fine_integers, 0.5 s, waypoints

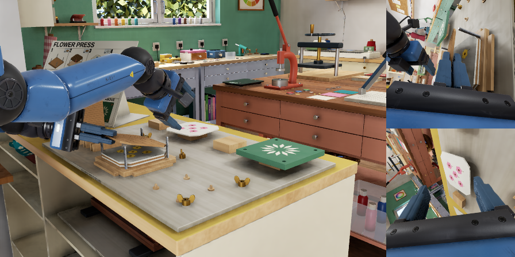R 658 14 959, 75 33 -57, -58 -9 -81, 80. L 455 13 928, 67 -72 -19, -27 0 -96, 7. Base. Camera 78 -758 1163, 60 76 -25, 78 -63 -2
65797,1421,95877,-17727,13623,-5682,7953,45480,1264,92777,-9995,19433,-17333,709,0,0,0

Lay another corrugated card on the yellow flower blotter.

68835,5886,92069,-17795,13673,-5641,7953,45524,1263,91758,-10004,19454,-17314,0,-2,9,1
